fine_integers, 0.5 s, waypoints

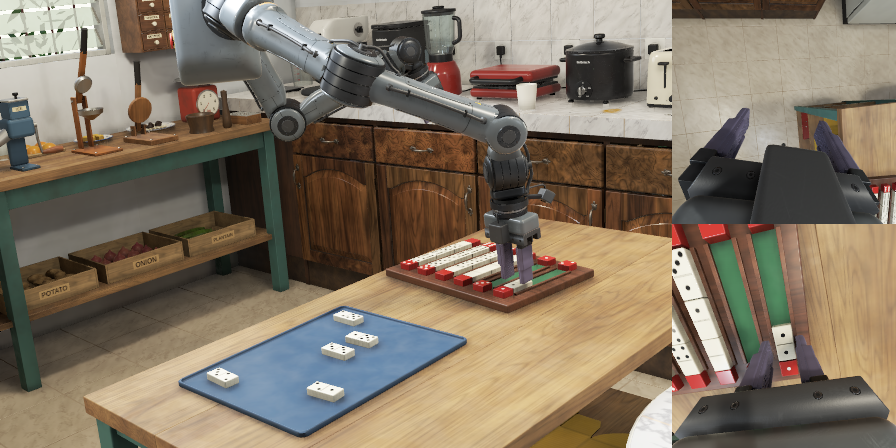R 499 -521 873, 9 5 -99, 48 -88 0, 34. L 580 256 1058, 41 8 -91, 33 -94 7, 94. Base. Camera -57 -2026 1434, 14 95 -27, 98 -17 -8
49920,-52075,87265,-30157,-7748,-1544,3393,57976,25555,105759,-30192,-5448,-6722,9400,0,0,0

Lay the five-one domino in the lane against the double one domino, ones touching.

45514,-53626,89557,-30742,-4936,-2010,4280,57963,25529,105741,-30194,-5449,-6719,9400,-36,-25,-3
